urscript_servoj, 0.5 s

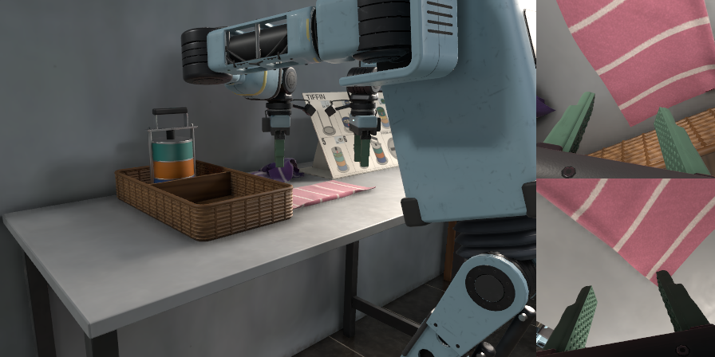R joints 112 29 -110 127 81 -75 47, 330 -99 96, 1 -2 -100, 78 -62 2, 60. L joints 102 25 -96 99 83 -83 -54, 462 80 98, 0 1 -100, -78 62 1, 60. Torso joints 468. Base. Camera -376 832 304, 74 -63 -22, -65 -76 0
servoj([1.9469, 0.5092, -1.9156, 2.2205, 1.4110, -1.3102, 0.8267]) # right
rq_move(115) # right
servoj([1.7766, 0.4315, -1.6669, 1.7208, 1.4465, -1.4528, -0.9406]) # left
rq_move(115) # left
set_torso([0.468])
set_base([0.000, 0.000, 0.0000])

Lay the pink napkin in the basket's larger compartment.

servoj([1.8225, 0.2891, -1.8597, 2.0136, 1.3699, -1.3414, 1.5667]) # right
servoj([1.7384, 0.2126, -1.7005, 1.5190, 1.4223, -1.4070, -1.6205]) # left
set_base([0.000, 0.000, -0.0001])
